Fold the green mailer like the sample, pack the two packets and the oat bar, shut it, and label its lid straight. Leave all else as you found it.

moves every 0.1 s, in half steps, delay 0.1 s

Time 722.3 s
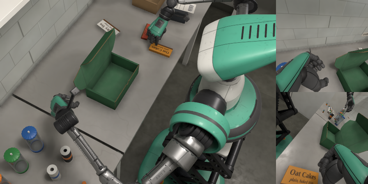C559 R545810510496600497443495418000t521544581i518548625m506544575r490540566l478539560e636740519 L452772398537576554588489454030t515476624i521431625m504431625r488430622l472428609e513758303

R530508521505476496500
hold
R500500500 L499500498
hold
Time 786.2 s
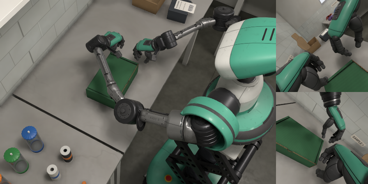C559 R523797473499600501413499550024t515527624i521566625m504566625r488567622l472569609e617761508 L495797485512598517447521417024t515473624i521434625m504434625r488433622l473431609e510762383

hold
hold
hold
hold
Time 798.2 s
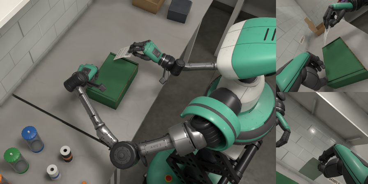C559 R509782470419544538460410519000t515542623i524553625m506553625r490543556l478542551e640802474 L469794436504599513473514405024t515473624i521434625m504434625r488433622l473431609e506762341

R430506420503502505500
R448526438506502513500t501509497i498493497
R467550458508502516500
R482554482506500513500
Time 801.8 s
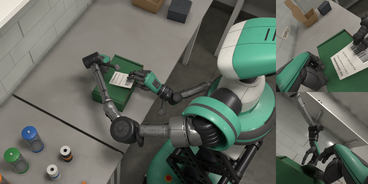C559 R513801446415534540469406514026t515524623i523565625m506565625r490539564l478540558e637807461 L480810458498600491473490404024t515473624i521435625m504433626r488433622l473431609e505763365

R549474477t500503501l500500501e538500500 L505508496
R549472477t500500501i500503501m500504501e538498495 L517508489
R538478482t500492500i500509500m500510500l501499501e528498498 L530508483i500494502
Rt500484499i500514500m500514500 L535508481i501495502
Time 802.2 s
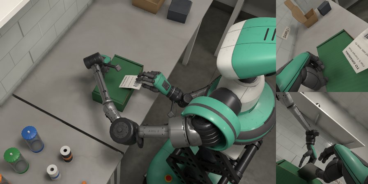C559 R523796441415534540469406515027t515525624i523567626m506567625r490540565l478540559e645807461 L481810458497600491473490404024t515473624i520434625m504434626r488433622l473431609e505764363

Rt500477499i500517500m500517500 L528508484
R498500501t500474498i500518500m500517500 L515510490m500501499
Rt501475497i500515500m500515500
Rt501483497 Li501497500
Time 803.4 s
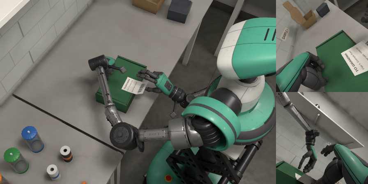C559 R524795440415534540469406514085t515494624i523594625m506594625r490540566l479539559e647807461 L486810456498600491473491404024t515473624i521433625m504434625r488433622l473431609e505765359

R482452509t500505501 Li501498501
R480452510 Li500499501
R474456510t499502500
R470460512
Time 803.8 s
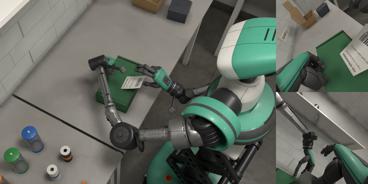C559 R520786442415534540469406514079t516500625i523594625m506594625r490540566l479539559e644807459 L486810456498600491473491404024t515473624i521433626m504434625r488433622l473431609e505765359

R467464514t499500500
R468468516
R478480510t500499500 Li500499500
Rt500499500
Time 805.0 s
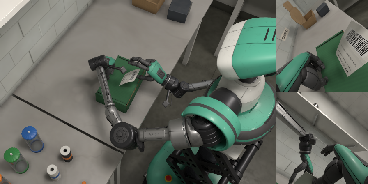C559 R514779445415534541469406514081t515498625i523594625m506594625r490540566l479539559e637807458 L486810456498600491473491404024t515473624i521433625m504434625r488433622l473431609e505765359

L499506494t500502500i501497500m500497500r500498500l500498500
L498484481498496501500t500508500i501490500m500491500r500492500l500492500
R496500502 L495460467498494501500t500510500i501487499m500490500r500491500l500491500
R483500511500502500500 L491454444503494501500t500507500i500491499
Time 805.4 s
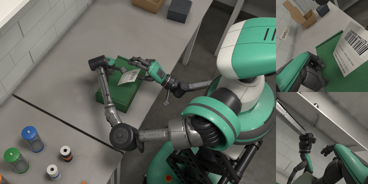C559 R514779445415534540469406515081t515498624i523594625m506594625r490540566l479539559e637807458 L485808454498600490475490404035t515477624i522427626m504428625r488428622l472426610e505765358

R468500520t500500501e471496509 L489468427506498499500i499498500
R457502530 L488486415507500497500i499502501
R453504532500502500500 L487490418509500496500
R458514527 L491494444505500497500
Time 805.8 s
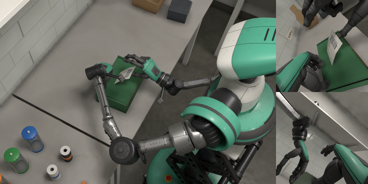C559 R507779450416534541469406515081t515498624i523594625m506594625r490540566l479539559e633807460 L483802440498600495476494403044t515482624i521423625m504424625r488423622l473422609e505762344

R465524519 L498496477
R486532511
R505532502
R519530493
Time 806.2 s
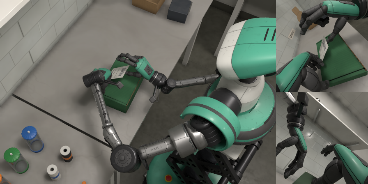C559 R502784453416534542469406515081t515498625i523594625m506594625r490540566l479539559e628806460 L482802435499600497476496403044t515483624i521423626m504424625r488423622l473422609e506761337

R520530490
R515532490
R514534493
R513534496
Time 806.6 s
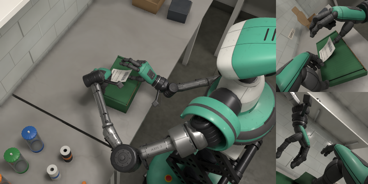C559 R505790451416534542469406515081t515498625i523594625m506594625r490540566l479539559e632806460 L483801435499600496476496403044t515483624i521423626m504424625r488423622l473422609e506761337

R512532497
R507522497
hold
hold
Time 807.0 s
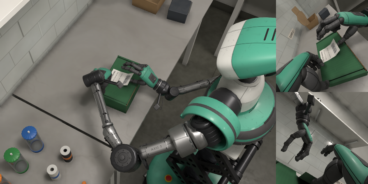C559 R507796451416534542469406515081t515498625i523594625m506594625r490540566l479539559e634807461 L483801435499600496476496403044t515483624i521423626m504424625r488423622l473422609e506761337

Rt500500499
hold
hold
hold
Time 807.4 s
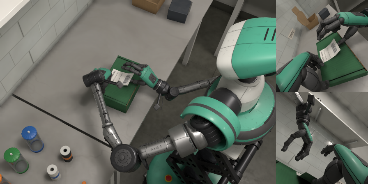C559 R507796451416534542469406515081t515499624i523594625m506594625r490540566l479539559e634807461 L483801435499600496476496403044t515483624i521423626m504424625r488423622l473422609e506761337

hold
Rt500500501
L507502510502500499500
L525510537504498498500
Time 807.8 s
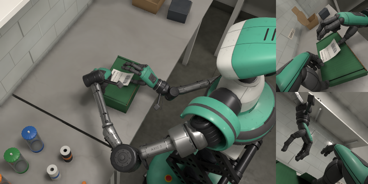C559 R507796451416534542469406515081t515498624i523594625m506594625r490540566l479539559e634807460 L483802435499600497476497403044t515483624i521423626m504424625r488423622l473422609e506762338

L540520560504496500500
L544534568504498500500
L533538555504498500500
L517532530
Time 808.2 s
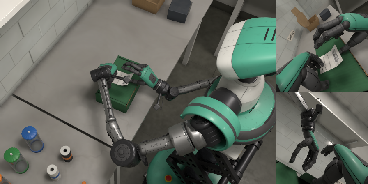C559 R507796451416534542469406515081t515498625i523594625m506594625r490540566l479539559e634807460 L490806446500600499478499403044t515483624i521423626m504424625r488423622l473422609e506765343

L506522508
L499516498e499498498
L499514498
L499520498
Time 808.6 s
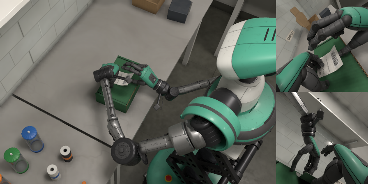C559 R507796450416534542469406515081t515498625i523594625m506594625r490540566l479539559e634807460 L491810448500600501478501402044t515483624i521424626m504424625r488423622l473422609e507767345

R500500500 L499522498
hold
hold
R505500497 Li500499500
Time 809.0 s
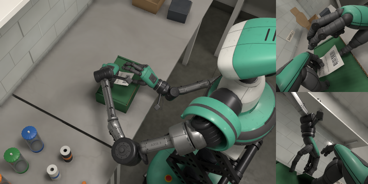C559 R507796450416534542470406515081t515499625i523594625m506594625r490540566l479539559e634807460 L491810449500600501478501402044t515483624i521424625m504424625r488423622l473422609e507767345

R511500495 Lm500500501
R518500491t500500499
R522498490 Lm500499501
R522498491t499500499e518500505
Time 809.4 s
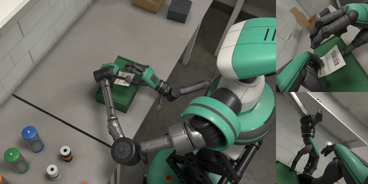C559 R509796449416534542470406515080t516499624i523594625m506594625r490540566l479539559e635807460 L491810449500600501478501402044t515484624i521424625m504425625r488423622l473422609e507767345

R519498493e515498504
R512500497e510500502 Lt501498500
Re506500499 Li500498500m500497501
hold
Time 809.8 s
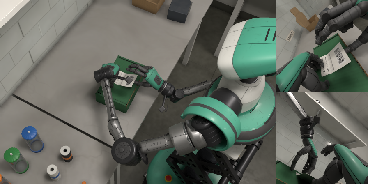C559 R513796448416534542470406515080t515499624i523594625m506594625r490540566l479539559e638807461 L491810449499600501478501402044t515483624i521424625m504425625r488423622l473422609e507767345

R496500502t500500501 Lt501498501
hold
Lt501498501i499499501m500497502
hold
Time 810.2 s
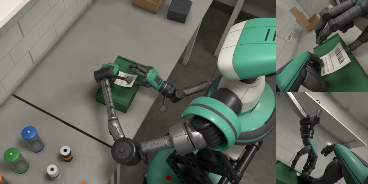C559 R513796448416534542470406515081t515499625i523594625m506594625r490540566l479539559e639807461 L491810448499600501478500402044t515482625i521423625m504424625r488423622l473422609e507767345

R495502503
hold
hold
R496502502 Li500500499
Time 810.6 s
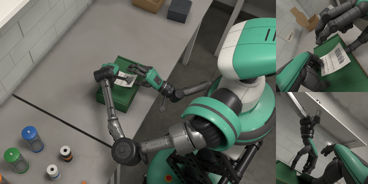C559 R513796448416534542469406515080t515499625i523594625m506594625r490540566l479539559e638807461 L491810448499600501478501402044t515482625i521423626m504424625r488423622l473422609e507767345

hold
Lt502499500
R501502502
R504504500 Lt501499499m499496501
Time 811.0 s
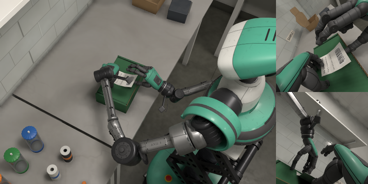C559 R513796448416534542469406515080t515499625i523594625m506594625r490540566l479539559e638807461 L491810449499600501478501402044t515483625i521423625m504424625r488423622l473422609e507767345

R506504499
hold
R498502501 Li500501501
hold
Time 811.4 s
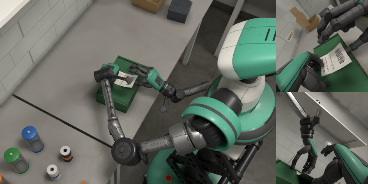C559 R514796448416534542469406515080t515499625i523594625m506594625r490540566l479539559e639807461 L491810449499600501478501402044t515483624i521423625m504424625r488423622l473422609e507767345

Lm499495502
R501500502
R521498497 Lt502498501
R542496495 Li501501500
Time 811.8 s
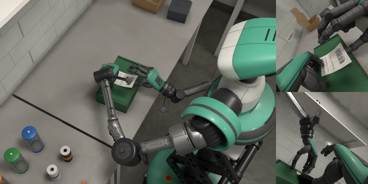C559 R515796447416534542469406515080t515499625i523594625m506594625r490540566l479539559e640807461 L491810449500600502478502402044t515483624i521424626m504424625r488423622l473422609e507767345

R551490509
R546484531
R535480550 L499512498495500498500
R528480558e536480543 L499504498493500499500
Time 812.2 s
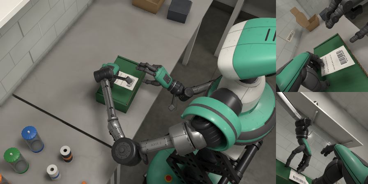C559 R524794450416534542469406515080t515499625i523594625m506594625r490540566l479539559e648806464 L491810449499600501478501402044t515483625i521424626m504423625r488423622l473422609e507767345

R525480561e532478544 L499494498494500501500t501499500
R524478559e532476542 L500484500492500502500t499501500
R524478559e533476540 L504480500487500502500i499499500m501498501
R525476561e532472538 L507478501486500502500m501502499
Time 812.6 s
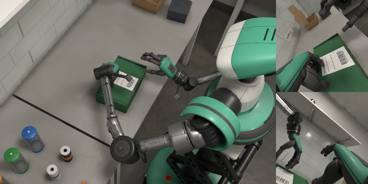C559 R530789464416534542469406515080t515499625i523594625m506594625r490540566l479539559e657800474 L491808448499600495478495403045t516482625i521424626m503420627r488423622l473422609e506765348

R525480561e532470538 L504488500488500503500m501504499
R524480555e530468534 Lm500503499
R515488535 L500500500
hold
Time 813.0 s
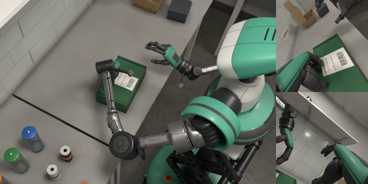C559 R534785474416534541469406515080t515499625i523594625m506594625r490540566l479539559e662796480 L492806448497599490478489403044t516482625i521424626m504423626r488423622l473422609e505764350

R501500502
hold
hold
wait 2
R502500499
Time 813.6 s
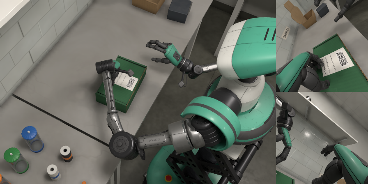C559 R534785475416534542469406515080t515499625i523594625m506594625r490540566l479539559e663794481 L492806448497599490478489403044t516482625i521424626m504423626r488423622l473422609e505764350

R504500498
hold
hold
hold
L518508496
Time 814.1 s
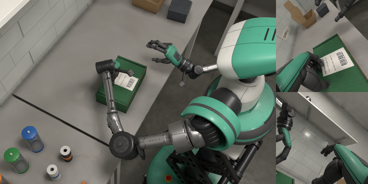C559 R535785474416534542469406515080t515499625i523594625m506594625r490540566l479539559e663794481 L492806448497599490478489403044t516482625i521424626m504423626r488423622l473422609e505764350

L531518491
L528524493
L513522496
L508514498
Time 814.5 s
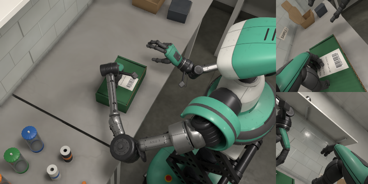C559 R535785474416534542469406515080t515499625i523594625m506594625r490540566l479539559e663794481 L496809447497599490478489403044t516482625i521424626m504423625r488423622l473422609e506765347

L511510495
Li501499500
hold
hold
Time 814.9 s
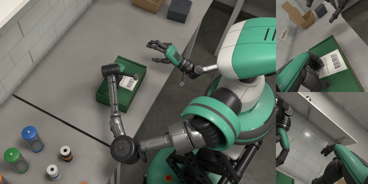C559 R535785474416534542469406515080t515499625i523594625m506594625r490540566l479539559e663794481 L497810447497600491479491403043t516482625i521424625m504424625r488423622l473422609e506766346

L514508491
L525508488
L532508484
L534508483
L532508484
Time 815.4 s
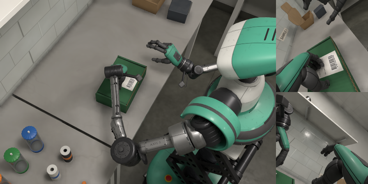C559 R535785474416534542469406515080t515499625i523594625m506594625r490540566l479539559e663794481 L501810445497600491479491403043t516482625i521424625m504424625r488423622l473422609e507766344

L532506484i501499501m500498501
L533506486
L532506484
L532506484i501499500
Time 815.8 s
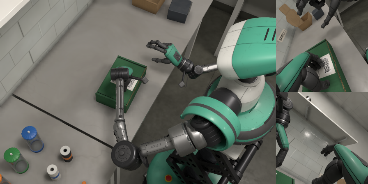C559 R535785474416534542469406515080t515499625i523594625m506594625r490540566l479539559e663794481 L507810443497600491478491403043t516482625i521424626m504423625r488423622l473422609e507766341

L531502485
L519482484
L503458479t499502500i500498500m501498500r500498500l500498500
L481444451t499508500i499493500m500493500r500492500l501495500
